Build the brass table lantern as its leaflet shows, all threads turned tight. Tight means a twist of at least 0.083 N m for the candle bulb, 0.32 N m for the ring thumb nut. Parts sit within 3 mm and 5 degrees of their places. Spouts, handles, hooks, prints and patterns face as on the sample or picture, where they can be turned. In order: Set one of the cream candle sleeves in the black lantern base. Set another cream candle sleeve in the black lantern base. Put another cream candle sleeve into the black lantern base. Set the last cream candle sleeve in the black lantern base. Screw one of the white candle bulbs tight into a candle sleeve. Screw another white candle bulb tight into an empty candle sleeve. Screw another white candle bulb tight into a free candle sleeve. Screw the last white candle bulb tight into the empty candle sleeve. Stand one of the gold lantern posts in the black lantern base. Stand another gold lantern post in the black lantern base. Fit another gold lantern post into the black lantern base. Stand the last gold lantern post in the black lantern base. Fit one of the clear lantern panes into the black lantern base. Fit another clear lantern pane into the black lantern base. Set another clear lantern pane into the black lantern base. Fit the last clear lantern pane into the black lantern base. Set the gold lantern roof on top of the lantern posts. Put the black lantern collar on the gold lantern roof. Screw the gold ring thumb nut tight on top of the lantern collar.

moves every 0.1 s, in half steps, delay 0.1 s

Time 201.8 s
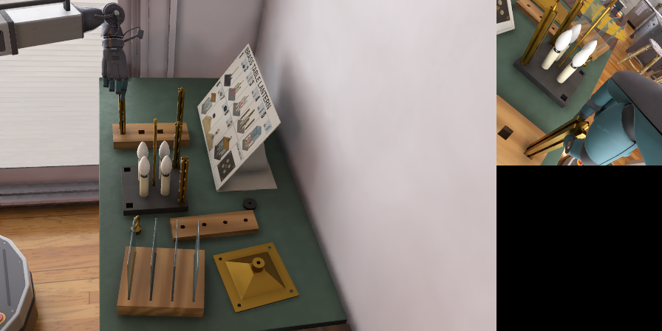C543 R438736570499600499528499404001t515534622i516564622m507536585r492531577l482532570e407685581

R500496500m500498496r500499496
R500480500t501513496i501489498m500498496r500499496l502500496
R502462498m500498496r500499496l501499496
R503454494m500499496r500499496l501499496
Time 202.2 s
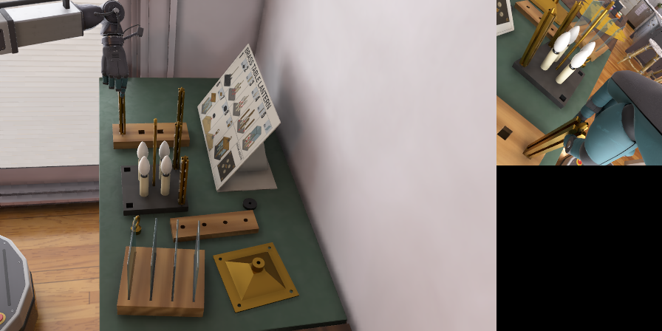C543 R438732570499600499528499404000t515534622i516562622m507533580r492530573l483531564e406681581

R504452488m500499496r500499496l501499496
R508456471m500499496r500499496l501500497
R514460449500502500500m500499496r500499496l501500497
R519468426m500499496r500499496
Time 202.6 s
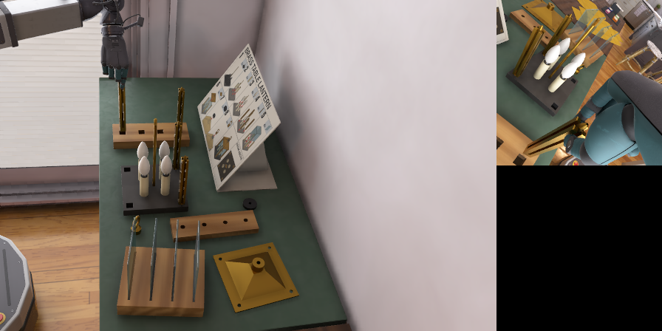C543 R439722564499600499528499404000t515534622i516562622m507532575r492528568l484530559e408673575

R524474409500504500500
R526482393500504500500t502513495m500500497r500500497l500501499
R528488381500504500500
R531492371500504500500
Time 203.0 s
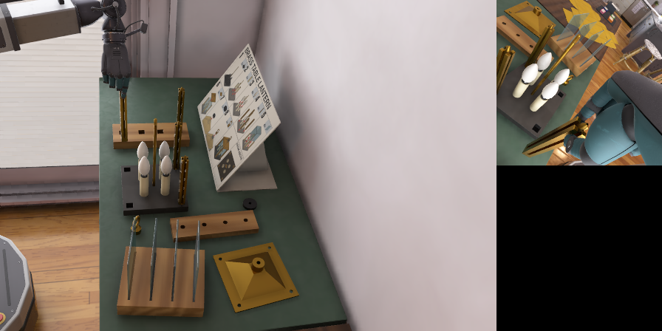C543 R444718541499600500525500403000t515534622i516562622m507532572r492528565l483531557e412669556

R534496368498504500500m500501498r500501498
R534504370498504500500
R533510375
R529516389498502498500
